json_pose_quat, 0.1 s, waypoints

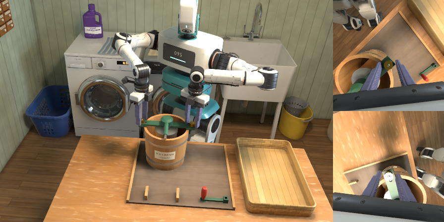R 497 47 241, 0 0 -100, -99 -14 0, 46. L 361 249 241, 0 0 -100, 0 100 0, 46. Base. Camera 1481 894 1139, -68 -49 -55, -60 80 4
{"right": {"position": [0.497, 0.047, 0.241], "rotation": [0.001, 0.754, -0.657, 0.001], "gripper": 0.046}, "left": {"position": [0.361, 0.249, 0.241], "rotation": [0.000, 0.000, -1.000, 0.000], "gripper": 0.046}, "base": [0.000, 0.000, 0.000]}

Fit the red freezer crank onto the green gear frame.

{"right": {"position": [0.495, 0.046, 0.241], "rotation": [0.001, 0.759, -0.651, 0.000]}, "left": {"position": [0.361, 0.249, 0.243], "rotation": [0.000, 0.000, -1.000, -0.001]}}
